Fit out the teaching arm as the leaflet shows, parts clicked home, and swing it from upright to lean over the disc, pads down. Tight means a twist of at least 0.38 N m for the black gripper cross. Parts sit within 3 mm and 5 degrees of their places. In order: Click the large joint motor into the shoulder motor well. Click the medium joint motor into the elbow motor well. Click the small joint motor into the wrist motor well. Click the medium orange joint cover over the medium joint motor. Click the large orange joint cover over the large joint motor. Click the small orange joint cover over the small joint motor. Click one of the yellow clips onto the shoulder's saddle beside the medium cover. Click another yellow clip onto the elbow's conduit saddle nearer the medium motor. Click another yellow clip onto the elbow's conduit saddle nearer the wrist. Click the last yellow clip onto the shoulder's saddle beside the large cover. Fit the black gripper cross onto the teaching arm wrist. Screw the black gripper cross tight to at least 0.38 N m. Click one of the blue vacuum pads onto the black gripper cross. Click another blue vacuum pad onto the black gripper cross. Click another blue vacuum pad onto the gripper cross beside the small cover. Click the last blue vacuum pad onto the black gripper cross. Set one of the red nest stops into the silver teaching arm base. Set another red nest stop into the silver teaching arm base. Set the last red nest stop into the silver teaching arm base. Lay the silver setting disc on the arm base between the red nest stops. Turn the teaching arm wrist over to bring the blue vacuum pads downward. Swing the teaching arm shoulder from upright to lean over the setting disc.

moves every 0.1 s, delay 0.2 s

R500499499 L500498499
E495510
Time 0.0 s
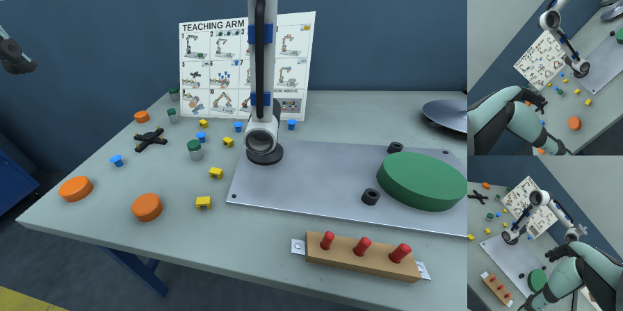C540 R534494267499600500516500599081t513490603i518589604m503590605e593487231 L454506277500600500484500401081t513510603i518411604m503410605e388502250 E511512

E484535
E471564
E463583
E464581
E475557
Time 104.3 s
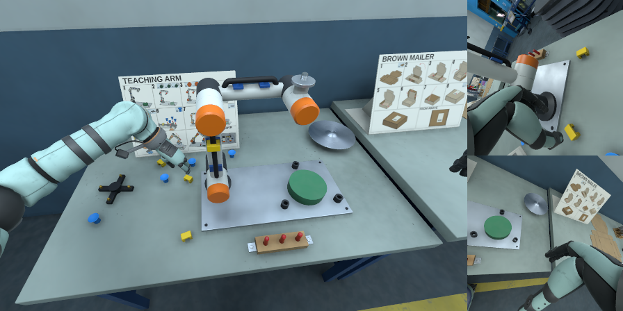C546 R587556290481594472553534578081t513490603i518589604m503590605e613502212 L457614343497597525408488537026t513487604i513435606m505464562e396571284 E500536

B514479525
B508488514
hold
hold
hold
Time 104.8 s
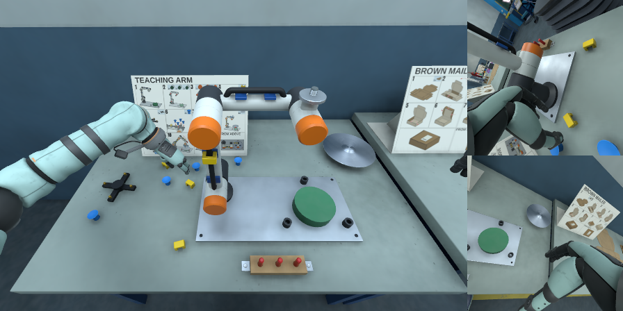C546 R586556289481594472553534578081t513490603i518589604m503590605e615502214 L457614343497597525408488537026t513487604i513435606m505464562e396571283 E500536

hold
hold
hold
hold
hold
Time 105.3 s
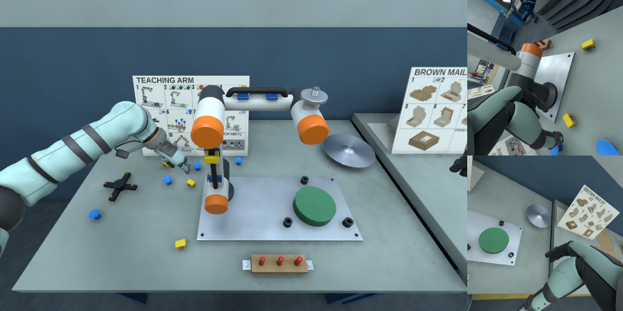C546 R587556290481594472553534578081t513490603i518589604m503590605e616502216 L458615343498597525408488538026t513487604i513435606m505464562e398571284 E500536

L500507503495503500500
L502516508490506500500
L507519508489507500500
L510520505489507500500
L507520502490506500500
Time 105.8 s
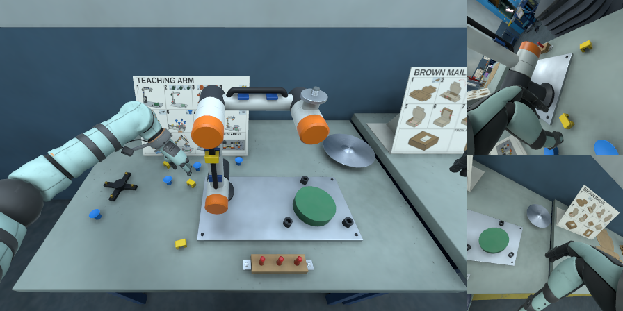C546 R587556290481594472553534578081t513490603i518589604m503590605e617502216 L459620346499599515411493544026t513487604i513435606m505464562e404572287 E500536

L504518500492505500500
L501511498
hold
hold
L499498499500500500500
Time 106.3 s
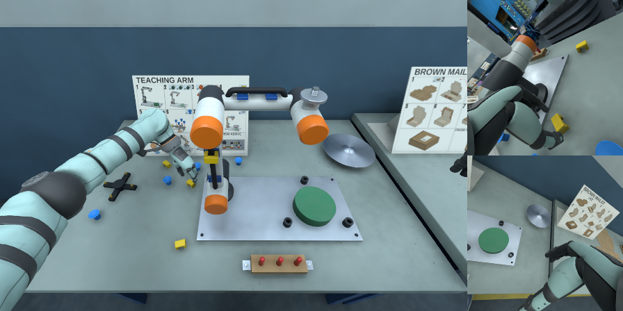C546 R587556289481594472553534578081t513490603i518589604m503590605e616502216 L461629346500600501415500552026t513487604i513435606m505464562e419575293 E500536

hold
hold
L502505498500501500500
L503512497
L502513497
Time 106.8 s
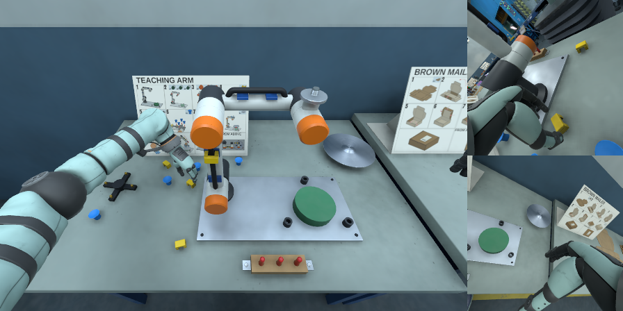C546 R587556290481594472553534578081t513490603i518589604m503590605e616502216 L461629346500600501415500552026t513487604i513435606m505464562e419575293 E500536

L500511498501501500500t500497500i500504499
L499507499t500495500i500506499
L500502499t500495500
Lt500496500i500504500
Lt500496500i500504500
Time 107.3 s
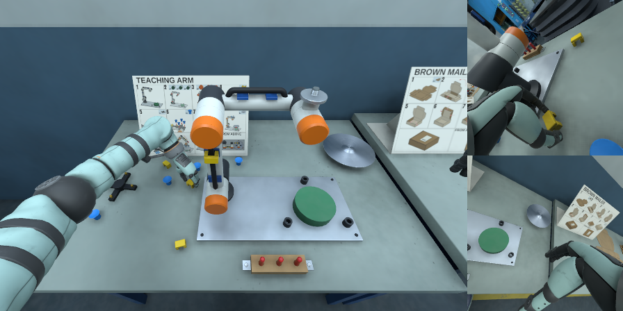C546 R587556290481594472553534578081t513490603i518589604m503590605e616502216 L462636346500600501416500554020t513484604i513439605m505464562e422578293 E500536

Lt500496500
Lt500496500i500504500
Lt500494499i500505499
Lt502480494i503520493m500500498
Lt503467486i505531485m500500497
Lt504464483i506534482
Lt505464483i506535481m500500497
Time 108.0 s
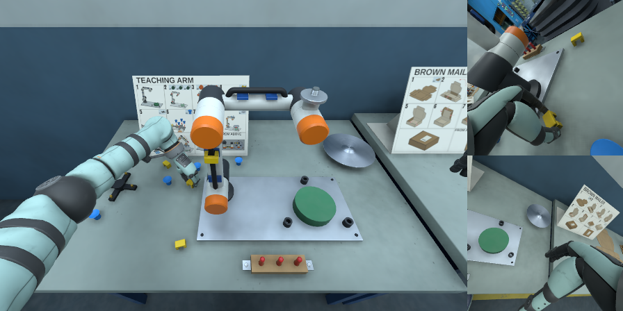C546 R587556290481594472553534578081t513490603i518589604m503590605e616502216 L462636346500600501416500554013t513479604i513444605m505464562e422578293 E500536

hold
L499499498m500500497
Lt505464482
L499498498
Lm500500498
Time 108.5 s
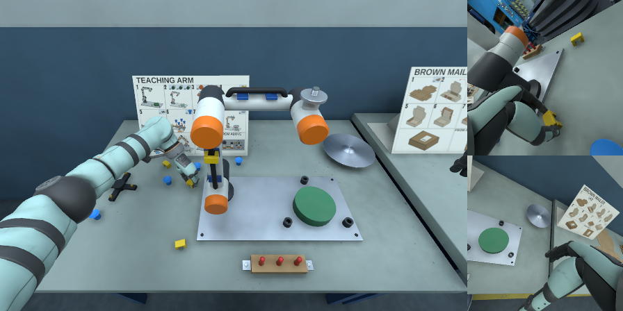C546 R587556290481594472553534578081t513490603i518589604m503590605e616502216 L462636346500600501416500554011t513478604i513444605m505464557e422578293 E500536

hold
hold
L500484498500497500500m500499498
L500469498500493500500
L500461497500488499500
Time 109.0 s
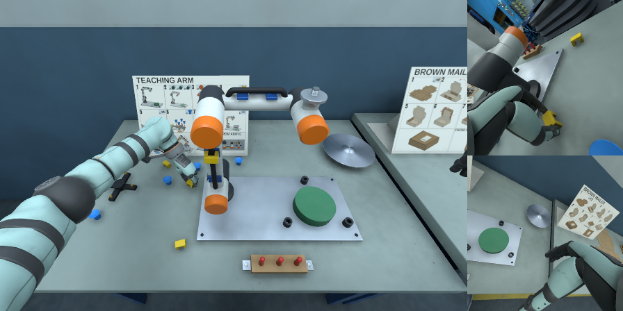C546 R587556290481594472553534578081t513490603i518589604m503590605e616502216 L462635346500600501415500553011t513478604i513444605m505464554e422578293 E500536

L500456497500484499500
L500455496500482500500
L501457496500482499500e477479495
L501459497499482499500
L500460497499482499500
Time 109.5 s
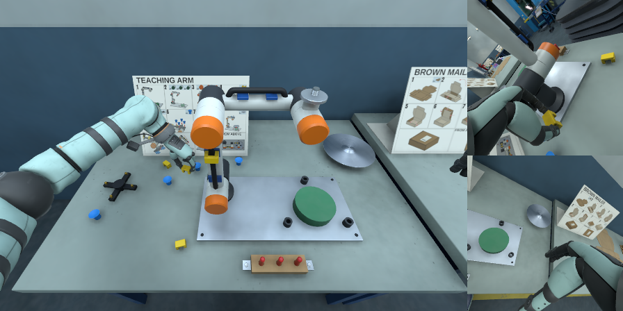C546 R587556290481594472553534578081t513490603i518589604m503590605e616502216 L463613345499600502404499528012t513478604i513444605m505463553e408571290 E500536

L499462497500482499500
L499462497500482500500
L499463497500482500500
L500464497500482499500
L500465497500482499500
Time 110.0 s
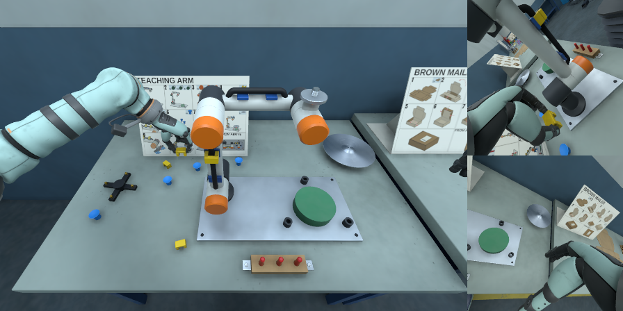C546 R587556290481594472553534578081t513490603i518589604m503590605e616502216 L463592343499600501400499493012t513478604i513444605m505463553e397559287 E500536

L500465498500482500500
L500465498500482500500
L501465497500483500500
L502466497500483500500
L502466498500482500500
